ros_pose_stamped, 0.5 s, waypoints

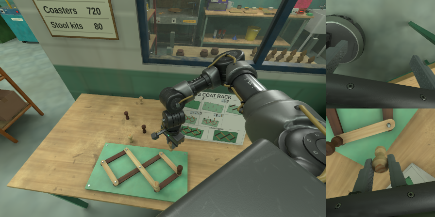R 398 -263 141, 0 0 -100, 99 13 0, 25. L 331 450 163, 0 0 -100, 99 13 0, 110. Base. Camera 118 -42 770, 59 -36 -72, -52 -85 0
right_pose: {position: {x: 0.3976, y: -0.2626, z: 0.1408}, orientation: {x: 0.658, y: 0.753, z: -0.001, w: 0.002}}
right_gripper: {position: 0.0253}
left_pose: {position: {x: 0.3310, y: 0.4498, z: 0.1632}, orientation: {x: -0.661, y: -0.750, z: -0.001, w: 0.002}}
left_gripper: {position: 0.1100}
base: {forward: 0.0000, left: 0.0000, turn_left: 0.000}

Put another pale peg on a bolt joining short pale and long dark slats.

right_pose: {position: {x: 0.4216, y: -0.2194, z: 0.1417}, orientation: {x: 0.572, y: 0.820, z: 0.003, w: 0.001}}
right_gripper: {position: 0.0000}
left_pose: {position: {x: 0.3309, y: 0.4497, z: 0.1631}, orientation: {x: -0.661, y: -0.750, z: -0.001, w: 0.001}}
base: {forward: 0.0001, left: 0.0000, turn_left: 0.000}
